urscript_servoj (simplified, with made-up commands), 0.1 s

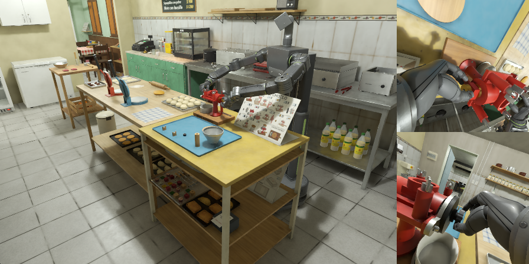R joints 57 51 -72 82 127 -15 -37, 639 -176 171, 27 56 -78, 80 32 51, 16, tips 13 20 104, 13 59 105, 6 38 53, -9 36 47, -18 35 43. L joints 71 38 -90 80 123 -42 102, 571 30 164, -1 -100 -5, -18 -5 98, 25, tips 16 -19 105, 20 -57 106, 6 -56 105, -8 -34 55, -18 -32 50. Torso joints 849. Base. Camera 1284 1709 765, -27 -87 -42, -95 31 -3
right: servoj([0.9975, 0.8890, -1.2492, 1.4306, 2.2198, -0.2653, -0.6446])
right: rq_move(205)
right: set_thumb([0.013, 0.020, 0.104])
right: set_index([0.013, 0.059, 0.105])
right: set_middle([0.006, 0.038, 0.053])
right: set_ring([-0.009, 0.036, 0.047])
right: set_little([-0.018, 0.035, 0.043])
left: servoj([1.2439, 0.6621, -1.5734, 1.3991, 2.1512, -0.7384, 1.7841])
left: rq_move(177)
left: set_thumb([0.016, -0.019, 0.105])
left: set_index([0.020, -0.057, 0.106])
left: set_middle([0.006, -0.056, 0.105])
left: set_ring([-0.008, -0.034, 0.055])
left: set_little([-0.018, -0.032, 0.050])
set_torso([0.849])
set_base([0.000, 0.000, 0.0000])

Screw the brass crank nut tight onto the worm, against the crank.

right: servoj([0.9983, 0.8896, -1.2500, 1.4314, 2.2196, -0.2651, -0.6433])
right: rq_move(253)
right: set_thumb([0.018, 0.057, 0.087])
right: set_index([0.019, 0.021, 0.085])
right: set_little([-0.018, 0.035, 0.042])
left: servoj([1.2517, 0.6999, -1.6136, 1.5240, 2.0927, -0.6674, 1.8710])
left: rq_move(184)
left: set_thumb([0.013, -0.022, 0.105])
left: set_middle([0.006, -0.058, 0.105])
set_base([0.000, 0.000, -0.0001])
